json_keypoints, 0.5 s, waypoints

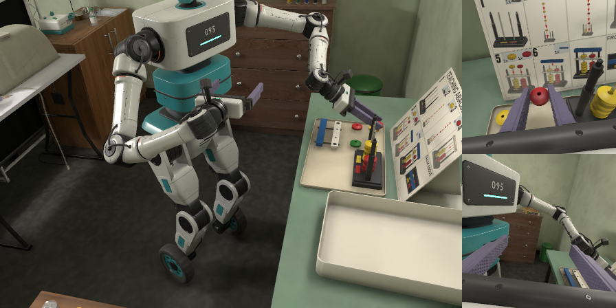R 345 -99 1110, -34 94 -7, 94 35 3, 128. L 643 278 900, 76 34 -55, 41 -91 1, 36. Base. Camera 1070 -919 1645, -56 59 -58, 75 65 -6
{"right": {"points": [386.7, -211.5, 1118.3, 275.9, -124.9, 1107.9, 414.6, -73.5, 1112.3]}, "left": {"points": [551.4, 237.3, 966.0, 654.7, 252.7, 900.6, 631.3, 304.1, 900.2]}, "base": [0.0, 0.0, 0.000]}

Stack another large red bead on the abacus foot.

{"left": {"points": [559.9, 212.1, 1074.8, 661.4, 231.9, 1009.7, 642.5, 274.4, 1009.7]}}
